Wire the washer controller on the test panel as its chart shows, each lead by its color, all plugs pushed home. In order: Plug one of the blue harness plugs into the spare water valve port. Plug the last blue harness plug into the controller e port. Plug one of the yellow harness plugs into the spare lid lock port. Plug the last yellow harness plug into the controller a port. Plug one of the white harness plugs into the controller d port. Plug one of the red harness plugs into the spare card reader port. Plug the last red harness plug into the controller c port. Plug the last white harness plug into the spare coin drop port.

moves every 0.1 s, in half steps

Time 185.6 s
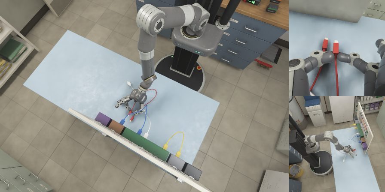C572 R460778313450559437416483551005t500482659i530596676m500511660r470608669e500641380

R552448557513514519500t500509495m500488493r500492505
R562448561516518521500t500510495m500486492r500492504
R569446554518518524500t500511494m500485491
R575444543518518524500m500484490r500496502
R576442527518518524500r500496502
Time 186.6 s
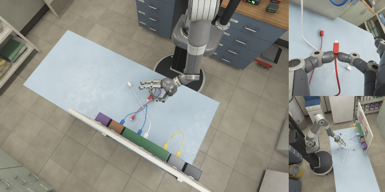C572 R498746328416546473447438558005t500483659i530595676m500511661r470595677e548619372

R588442468523514519500e563498490
R588444466523512519500e556504486
R586446466523508519500e554510484
R590446466523504519500e554512482
R592448469523502519500
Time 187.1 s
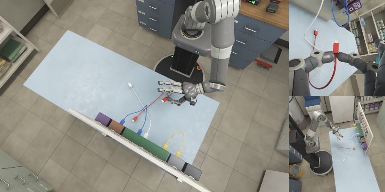C572 R522730319407535488464419546005t500483659i530595676m500511661r470595677e564619369

R590450468523500521500
R590450468523496521500
R591452471523494521500
R593452471523494521500e555520488
R593454471521492520500e553522490
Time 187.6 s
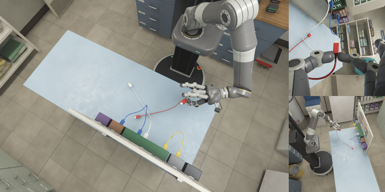C572 R546716311403520490478406526005t500483659i530595676m500511661r470595677e579623366

R591454471521490520500
R593454473520488522500
R593456471519488520500
R592460469517488519500
R589464462513488517500e573522512
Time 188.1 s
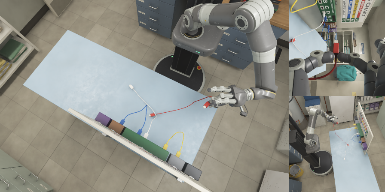C572 R572704303402505482494400507005t500483659i530595676m500511661r470595677e595628366

R584468455510488514500e570524515
R572478444506486509500e556528507
R554494431503486505500
R529510422502486502500
R503528419502486502500
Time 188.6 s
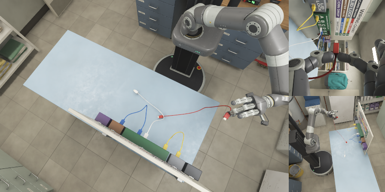C572 R589700285404499471501400500005t500483659i530595676m500511661r470595677e607638365

R479542421500486500500
R460552423498486500500
R446556429498488500500e456538451
R440560431500490498500
R434560432500492498500
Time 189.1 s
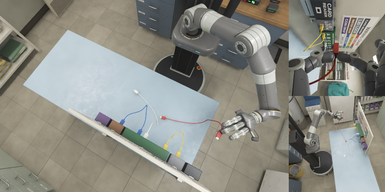C572 R579713265407498463502400501005t500483659i530595676m500511661r470595677e599650351

R433558436
R433556436
R431552436e454552463
R432544440e453548467
R441532446
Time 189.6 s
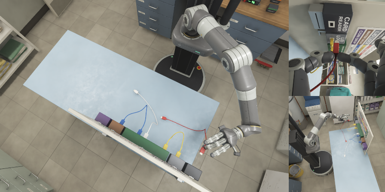C572 R561727247408498462502400500005t500483659i530595676m500511661r470595677e589665341

R457520457
R473510470
R483504482
Rt500510494m500486492
Rt500507496i500499500m500491495r500499500
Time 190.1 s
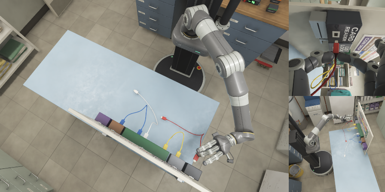C572 R554730240408499461501400501005t500483659i530595676m500511661r470595677e586671338

Rt500506496m500492496
R498500500500498500500
Ri500501500
R496500497500498498500t500507496m500490495r500501500
R496500491m500489494
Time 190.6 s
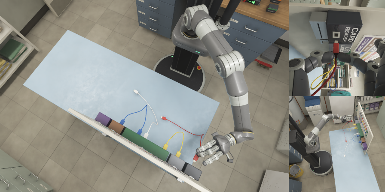C572 R554730240408499460501400500005t500483659i530595676m500511661r470594677e585670338

R490500486502496498500
R487500481502494498500
R487500481
R489500484500498498500
R490500486
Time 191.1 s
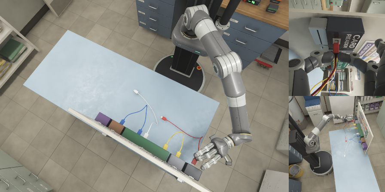C572 R552731235410501457499400499005t500483659i530595677m500511661r470595677e583671337

R488498488
R482498486t500509495m500487493
R483498484t500510494m500485492
R481496484t500511494m500483491
R478496486t500512493m500481489
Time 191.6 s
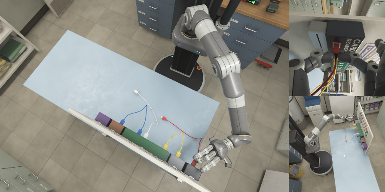C572 R550730233410501457499400499005t500483658i530595677m500512661r470595677e582672337

R481496490t500513493m500479487
R484498489t500514492m500478486
hold
R486498489
Rt500513493m500479487
Rt500506497m500489495
R486498489t500499500m500499500
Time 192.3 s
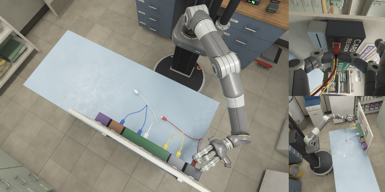C572 R550730233410501456499400499005t500483657i530595677m500512660r470595677e581672337

R487498491t500498500m500501500
R491498492t500497501m500503501
R496498497t500496501m500505501
R504498503t500491501i500510495m500511500r500510495
R517498509t500488502i500517491m500513500r500517491
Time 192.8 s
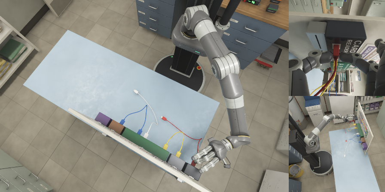C572 R549730232410501457499400499015t500478658i530596676m500517661r470596676e581672337

R527500517t500491501i500523486m500509500r500521487
R540498526496502499500t500497500i500519487m500504500r500519487
R547494533492506498500t500501499
R547494544487512495500i500508493m500499500r500509493
R541494551481518492500r500504496
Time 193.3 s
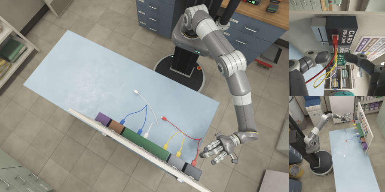C572 R560729240408500460497400505030t500472657i530621660m500526660r470622660e589670339

R532494555477522492500r500503497
R523496559475524491500
R515504562474524489500e527500509
R506508564472526488500r500505496e523500508
R498514565471526490500
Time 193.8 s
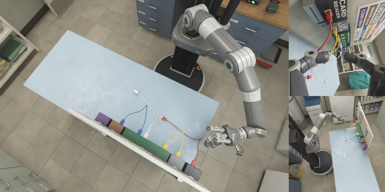C572 R566730257402503479491405530029t500472657i530624657m500525660r470622660e597669342

R492518564473526491500r500503497
R486522561474526489500
R481526559472528488500
R477532557472528488500
R474536552474526489500
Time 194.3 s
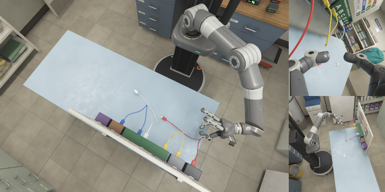C572 R562737274400510500492418557029t500472658i530624657m500525660r470625657e601667344

R468536549474526489500
R465538546472526488500e479494494
R462540542472524488500e454492483
R460542539474524489500e437492480
R458542537474524489500e438494482
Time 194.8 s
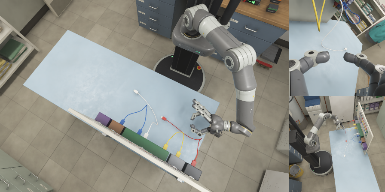C572 R552748287404522518500437577029t500472658i530624657m500525660r470625657e593665342

R459542535474524489500e451492489
R459542533474524489500e460488494
R457542533472524487500
R454542530472524487500
R454542528474524489500
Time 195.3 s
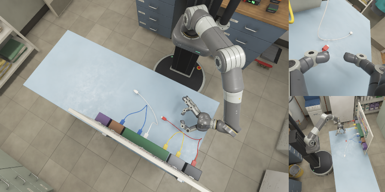C572 R541760296413539531513459590029t500472658i530624657m500525660r470625657e581662340

R452544526474524489500
R451544523472524487500
R450544517474522487500
R451544511474522489500
R455542502477522492500e444504495
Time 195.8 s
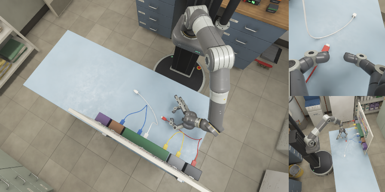C572 R528773302425555537531481593029t500472658i530624657m500525660r470625657e569659339

R459536492483518493500e438516492
R468528488491514494500e447524492
R481518484494510497500e465524493
R490508488e480514496
R495502495
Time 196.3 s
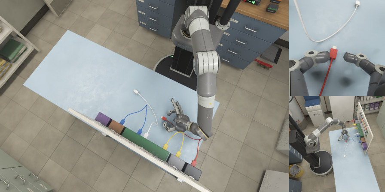C572 R520780299432561540542487590029t500472658i530624657m500525660r470625657e558665338

hold
hold
R500504500500504500500
R500508498500508500500e487518495
R499516496500512500500e475532493
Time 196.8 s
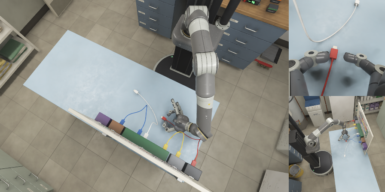C572 R520781298433561542545487589029t500472658i530624657m500525660r470625657e556667337

R497522495500518500500e473544491
R497526495500520500500e471552490
R497524495500518500500e471550492
R496518499500512500500e479538494
R496512499500506500500e484522499
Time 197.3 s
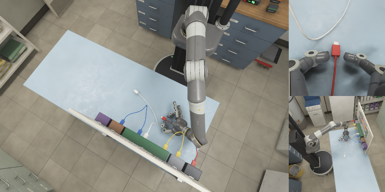C572 R520787298441561552558487580029t500472658i530624657m500525660r470625657e549679335

R500506500
hold
Rt500500501
hold
Rt500504501m500495500
Rt500505501
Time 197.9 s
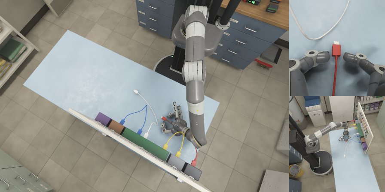C572 R520787297441561553558487580026t500474658i530624657m500523661r470625656e548680335

R500506502500502500500m500494499e492508500
Rt500504500m500494500e487508502
Rt500503500m500495500
Rt500503500m500495500
Rt500503500m500496500
Rt500500499m500497498r500498502
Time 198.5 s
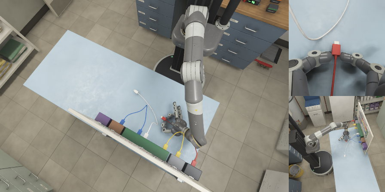C572 R519787297441562553559488580014t500478658i530624657m500516661r470626656e546681335

Rt500502498i500495504m500494496r500493506
Rt500504497i500493506m500491494
Ri500493506r500493506
Rt500506498i500492506m500490496r500493506
R502498502500496502500t500507497i500492506m500489495r500493506
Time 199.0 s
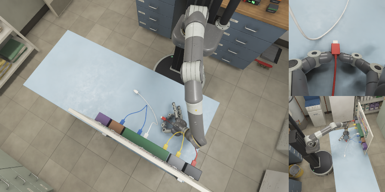C572 R520787298442562553559487580013t500478657i530617664m500514659r470624657e546681335

R503492505500490502500i500492506r500493506
R504480509498480502500t500509496i500492505m500487494r500492506
R509466516498472502500m500487493r500492506
R514454521498468500500t500510496i500496502m500486493r500492506
R520450524500464500500t500510495i500494503m500485491r500492505
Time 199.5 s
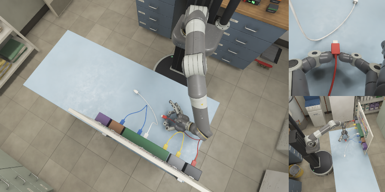C572 R522780300432562540542488590012t500479658i530606671m500514660r470614666e546667338

R521444526500462500500t500507497i500492504m500489495r500492505
R525442527498462500500t500506497i500492504m500491496r500492505
R526440523498464500500t500505497i500493503r500492505e498420542
R523438519500464500500m500492496r500492505e494426544
R519436510500464500500r500494503
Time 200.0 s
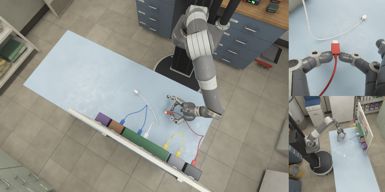C572 R528764306423562511506489599012t500479658i530596675m500514661r470601674e547644349

R514434501498464498500i500499501
R511434494498464498500i500499501r500498501
R508434489500464500500t500506497m500491495r500497501
R505436485500462500500m500490494e482446560
R502436480498462500500t500507496m500488493e475448565
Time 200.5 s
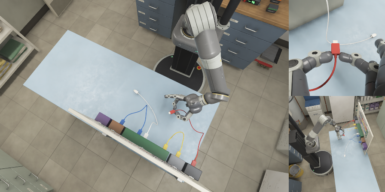C572 R531746303425563482470490595012t500479658i530595676m500514661r470596676e544626365

R494438477496462499500t500508496m500487493r500499500
R489440473498462500500t500509495m500486492
R483444472498462498500t500510495m500485492
R475446469498462498500
R466450465498462498500
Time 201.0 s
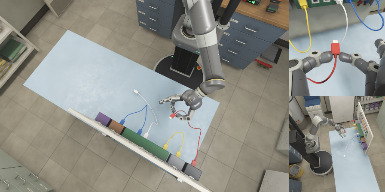C572 R528730295437563456438492578012t500479658i530595676m500514661r470595676e539613384

R457456461496464497500t500509495e475474568
R445464455496468497500e469486553
R434474449498472498500e463498534
R427492443498480500500m500487492e450516507
R428512441498488500500
